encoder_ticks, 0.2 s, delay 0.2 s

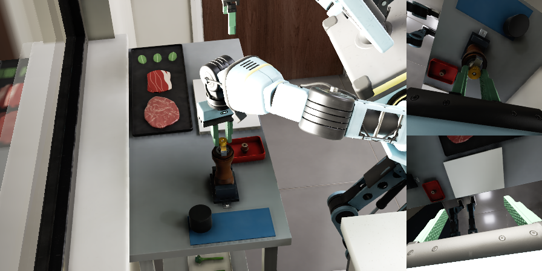R joints 159 45 -98 96 -60 106 -126, 465 -247 319, 1 0 -100, 0 -100 0, 110. L joints 153 23 -117 88 122 -80 158, 536 122 183, 0 -1 -100, 98 22 -1, 24. Torso joints 374. Camera 656 1341 1235, -4 -76 -65, -99 10 -5
3855,2561,934,3143,1364,3256,611,110,3789,2313,716,3055,3433,1138,3843,24,374

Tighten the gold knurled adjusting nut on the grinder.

3856,2561,934,3143,1364,3256,611,110,3754,2326,768,3054,3396,1104,3594,0,374
